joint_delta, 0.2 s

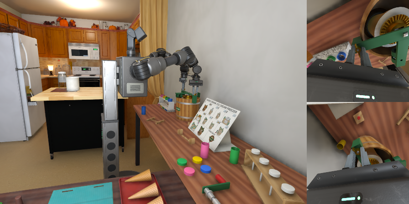R joints 110 -11 -121 55 -72 35 85, 612 -7 263, 0 0 -100, -95 32 0, 16. L joints 114 18 -127 73 -68 30 -74, 631 247 263, 0 0 -100, -60 -80 0, 16. Torso joints 782. Base. Camera -203 -1322 519, 31 93 -22, 95 -31 3

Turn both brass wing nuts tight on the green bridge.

R497498502493495499574484 L510496473507526514303484 B500500500
